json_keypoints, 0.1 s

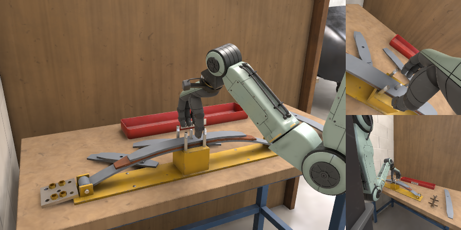R 535 -96 147, 2 -1 -100, 85 -52 2, 68, tips 19 13 148, 27 99 150, 5 100 150, -16 101 146. Base. Camera 85 653 516, 53 -77 -35, -82 -57 0
{"arm": {"points": [533.1, -94.1, 266.7, 498.0, -72.5, 145.7, 572.8, -118.6, 147.7], "thumb": [19.2, 12.5, 148.5], "index": [27.3, 99.1, 149.7], "middle": [5.2, 99.9, 149.8], "ring": [-16.1, 100.8, 145.6]}, "base": [0.0, 0.0, 0.000]}

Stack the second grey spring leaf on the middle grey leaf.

{"arm": {"points": [532.9, -94.1, 242.6, 501.6, -74.8, 121.6, 569.3, -116.4, 123.6], "thumb": [19.2, 17.5, 148.5], "index": [27.3, 94.1, 149.7], "middle": [5.2, 94.9, 149.8], "ring": [-16.1, 95.8, 145.6]}, "base": [0.1, 0.0, 0.000]}
